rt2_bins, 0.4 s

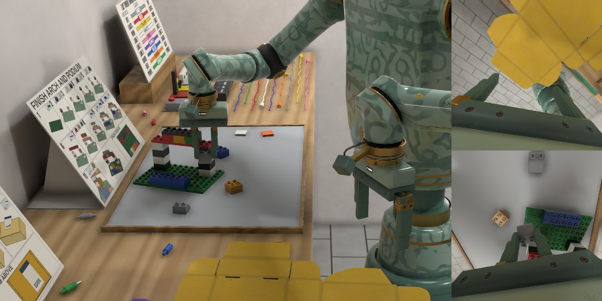R 412 -288 98, 2 0 -100, 92 -40 2, 31. L 318 320 168, 0 0 -100, -1 -100 0, 110. Base. Camera 905 1207 736, -32 -87 -37, -93 36 -6

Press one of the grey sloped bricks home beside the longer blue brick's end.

0 158 108 138 130 128 33 255 128 128 128 128 128 128 0 128 128 128
